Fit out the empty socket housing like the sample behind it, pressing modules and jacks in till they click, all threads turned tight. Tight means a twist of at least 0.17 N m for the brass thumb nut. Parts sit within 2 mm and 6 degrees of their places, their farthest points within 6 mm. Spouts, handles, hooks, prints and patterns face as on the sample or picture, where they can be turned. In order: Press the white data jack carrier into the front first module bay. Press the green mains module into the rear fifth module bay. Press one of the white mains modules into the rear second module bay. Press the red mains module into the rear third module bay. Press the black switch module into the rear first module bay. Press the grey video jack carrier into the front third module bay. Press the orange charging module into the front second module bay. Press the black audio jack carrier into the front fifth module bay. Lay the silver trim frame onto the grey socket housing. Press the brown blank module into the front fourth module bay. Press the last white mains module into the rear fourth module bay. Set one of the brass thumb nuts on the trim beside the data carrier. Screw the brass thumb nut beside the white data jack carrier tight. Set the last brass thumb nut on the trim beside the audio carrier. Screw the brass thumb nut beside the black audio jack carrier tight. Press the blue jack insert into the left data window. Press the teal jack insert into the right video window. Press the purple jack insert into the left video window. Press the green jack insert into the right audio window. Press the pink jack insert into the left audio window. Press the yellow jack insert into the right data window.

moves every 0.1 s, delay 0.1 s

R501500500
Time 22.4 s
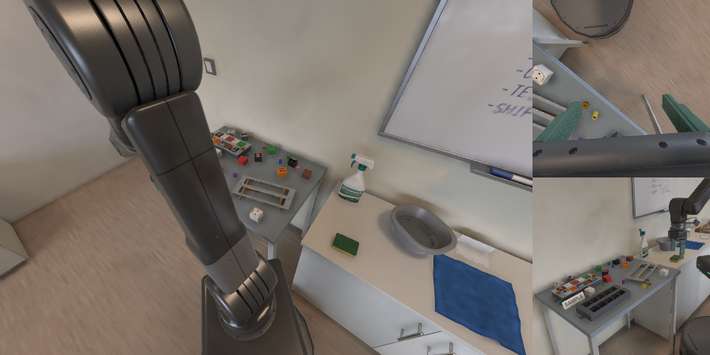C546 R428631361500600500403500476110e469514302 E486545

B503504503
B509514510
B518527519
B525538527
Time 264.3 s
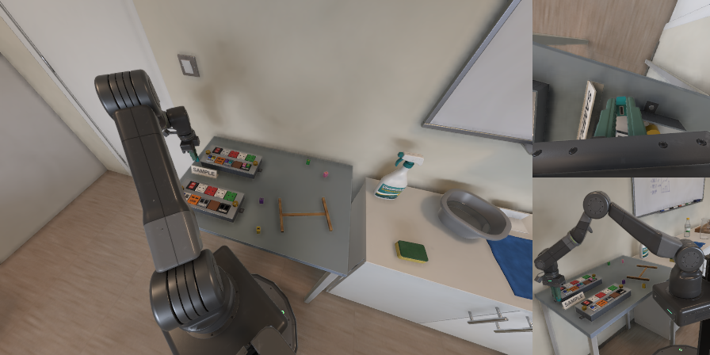C551 R412674425500600500491500600013e425558354 E457550

R507487481498487500500
R511495472498483499500
R514497465498482499500
R515499460498482500500
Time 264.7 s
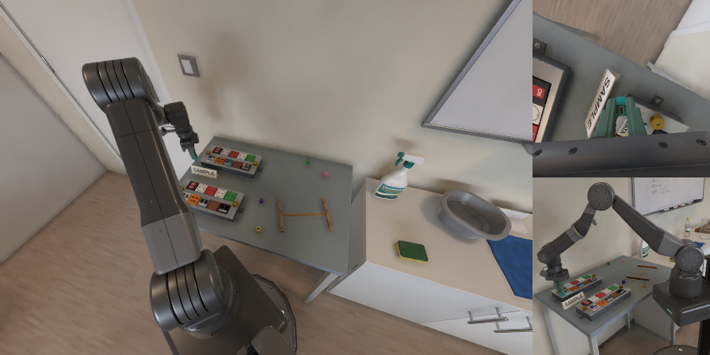C551 R415668416501600498470502595013e428547347 E457550

R515499459498482500500
R515499459498482500500
R515499459498482500500
R516499459497482500500
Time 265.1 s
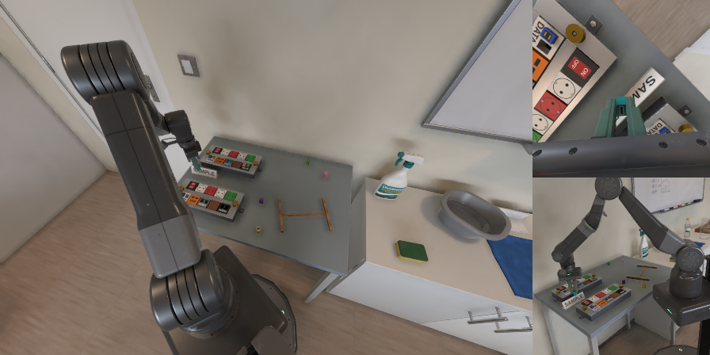C551 R421668401501600496448504586013e430541341 E457550

R516499460497482499500
R516499460498482500500
R516499459498482500500
R516499459497482500500
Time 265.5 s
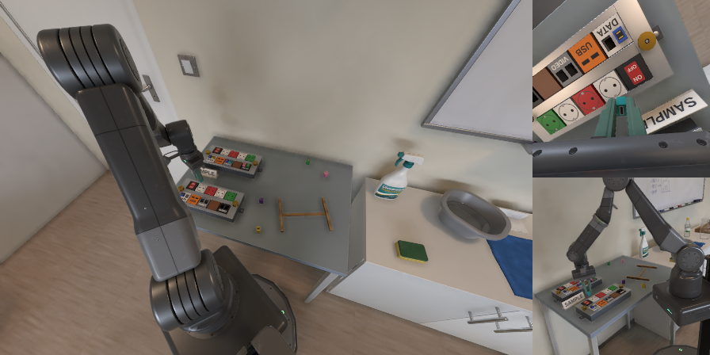C551 R428668384503600494427507568013e433534334 E457550

R515500460497482501500
R514502464497482501500
R512503469497483501500
R508505477498486500500
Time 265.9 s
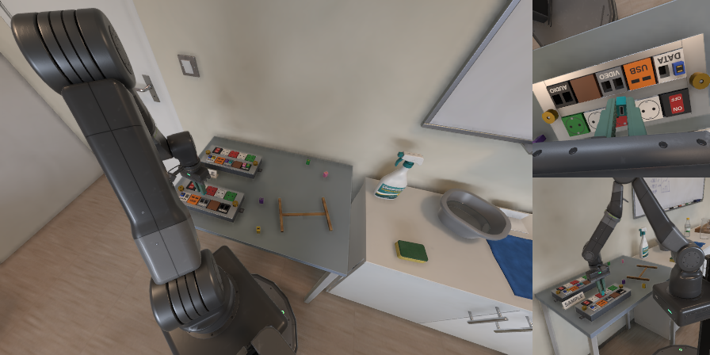C551 R435668367504599491411508545013e435529328 E457550

R505507486499490500500
R503505493499494500500
hold
hold
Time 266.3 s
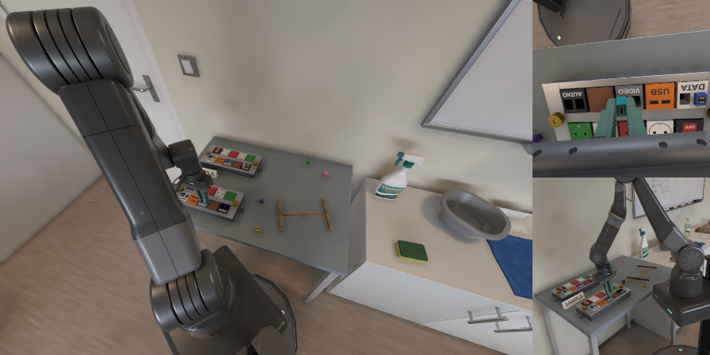C551 R437670360505599489405508530013e435529327 E457550

hold
hold
hold
R500500500
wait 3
R500501499
R499503499
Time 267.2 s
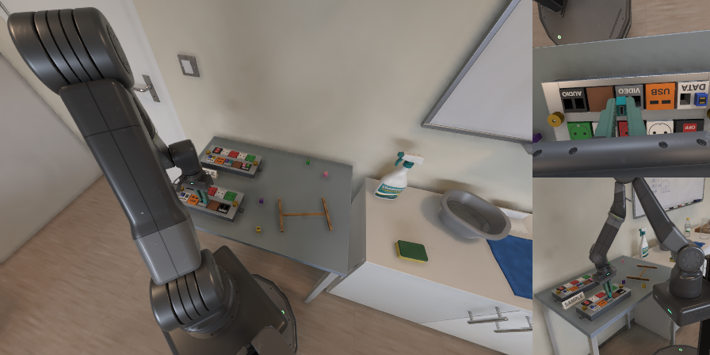C551 R437671361505599489405508530013e435529327 E457550

R499503500
R499502501
R499501502
R498502503
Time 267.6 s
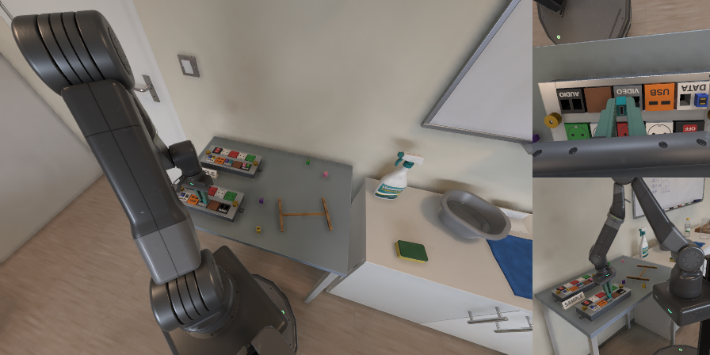C551 R437672361505599489405509530013e434530329 E457550

R499503501502500501500
R499503500503500502500
hold
hold
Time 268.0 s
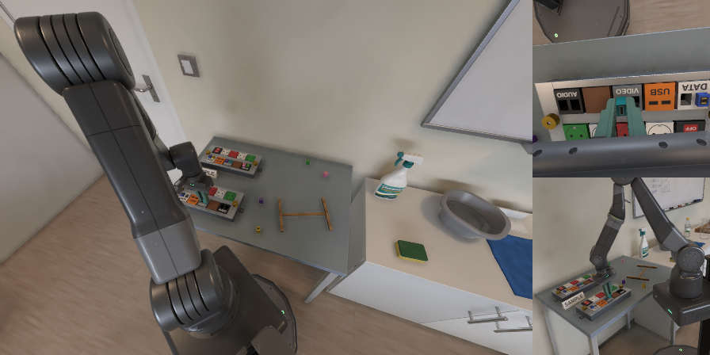C551 R437673362505599491405507530013e434530329 E457550

hold
R500505499506500503500
R500509497510500505500
R500509498507500504500
R500508499
